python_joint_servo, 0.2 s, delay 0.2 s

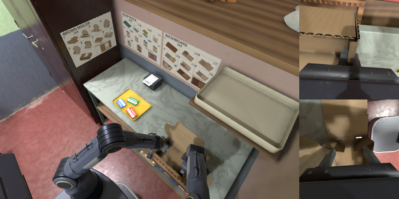R joints 0 41 9 91 -32 55 -64, 515 -176 874, 0 0 -100, -100 0 0, 76. L joints -44 58 -27 99 -28 15 53, 541 15 822, 44 0 -90, 0 100 1, 9. Torso joints 484. Base. Camera 180 -200 1845, 44 41 -80, 69 -73 0
right.servo_j([0.002, 0.713, 0.149, 1.585, -0.552, 0.961, -1.115])
right.gripper.move(0.076)
left.servo_j([-0.768, 1.005, -0.476, 1.719, -0.484, 0.261, 0.919])
left.gripper.move(0.009)
torso.move(0.484)
base.move(0.000, 0.000, 0.000)

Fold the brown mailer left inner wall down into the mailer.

right.servo_j([0.045, 0.626, 0.151, 1.639, -0.525, 0.930, -1.112])
right.gripper.move(0.040)
left.servo_j([-0.767, 1.001, -0.477, 1.724, -0.484, 0.254, 0.919])
left.gripper.move(0.000)
